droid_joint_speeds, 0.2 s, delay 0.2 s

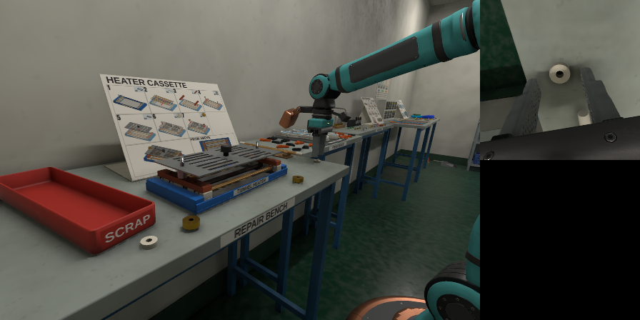R joints -10 -11 119 0 73 -18, 521 77 37, -1 0 -100, -46 89 0, 44. Camera -136 673 217, 89 -39 -25, -40 -92 3

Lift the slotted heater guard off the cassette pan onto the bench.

[-0.44, -0.01, -0.16, 0.00, 0.18, 0.44, 0.60]
